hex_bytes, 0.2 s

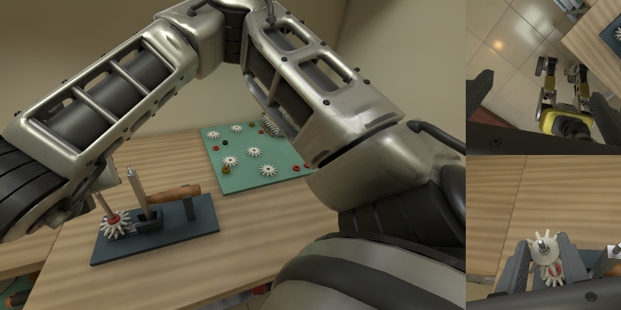R -257 234 237, -42 62 67, 85 0 53, 32. L -396 -30 -27, 0 100 0, 70 0 72, 110. Base. Head -46 37. Camera 1271, 0 60 80, 100 0 0

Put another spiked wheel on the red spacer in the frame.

6DA7FC8D9800800800C53800800800800800800000800800800800800
